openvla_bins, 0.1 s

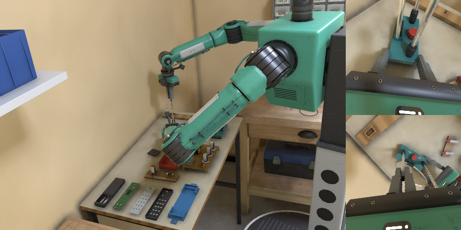R -12 -99 1737, 11 88 46, 68 27 -68, 7. L 1 103 1723, 1 14 99, 99 -12 1, 58. Base. Camera 887, -11 -89 -45

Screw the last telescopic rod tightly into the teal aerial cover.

128 128 128 128 130 129 0 128 128 128 128 128 128 121 128 128 128
